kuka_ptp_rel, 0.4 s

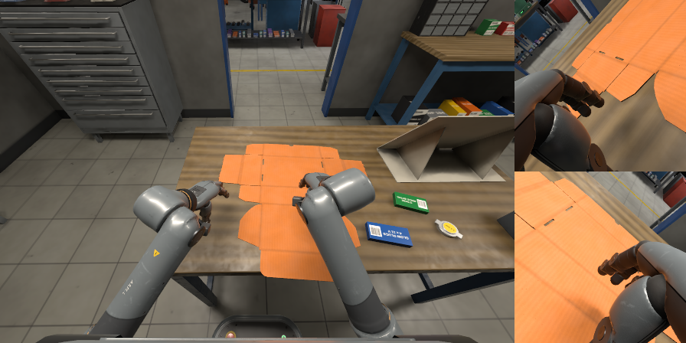R joints -4 11 -27 137 -9 -95 25, 445 -151 901, 0 0 -100, 100 0 0, 96, tips 17 -13 122, 29 106 123, 6 107 125, -18 107 121. L joints -11 23 -27 140 7 -77 14, 435 128 875, 9 -4 -99, -92 37 -10, 92, tips 17 8 124, 28 -100 125, 6 -101 125, -17 -101 121. Torso joints 639. Base. Head 0 49. Camera 128 0 1391, 66 0 -75, 0 -100 0

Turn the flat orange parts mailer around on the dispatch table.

R: PTP_REL {A1 5.32, A2 3.14, A3 8.09, A4 -6.63, A5 7.83, A6 5.77, A7 -2.39}
R: GRIP(94.0)
R: SET_thumb({thumb_x 0.0, thumb_y 4.0, thumb_z 1.0})
R: SET_index({index_x 0.0, index_y -4.0, index_z 1.0})
R: SET_middle({middle_x 0.0, middle_y -5.0, middle_z 0.0})
R: SET_ring({ring_x 0.0, ring_y -5.0, ring_z 0.0})
L: PTP_REL {A1 8.22, A2 -2.28, A3 -2.80, A4 -6.72, A5 3.58, A6 2.48, A7 -1.94}
L: GRIP(91.7)
